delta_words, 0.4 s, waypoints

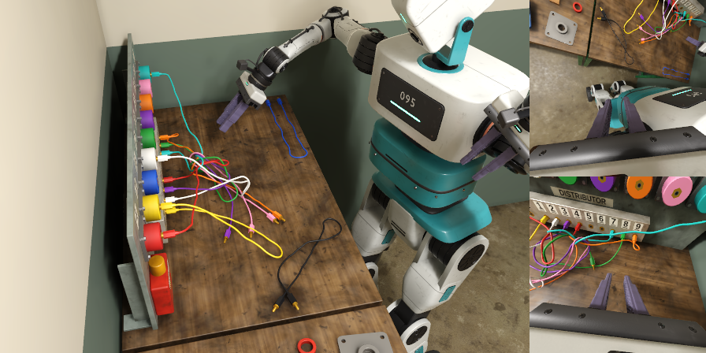R -131 848 1233, -63 75 -18, -28 -1 96, 28. L 421 613 742, -23 91 34, -48 -41 78, 28. Base. Camera 953, 0 65 76, 100 0 0

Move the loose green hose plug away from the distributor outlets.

R right 27 down 31 near 69 tipnear 1 ccw 4 tipleft 4 L right 0 open 1 B500500500
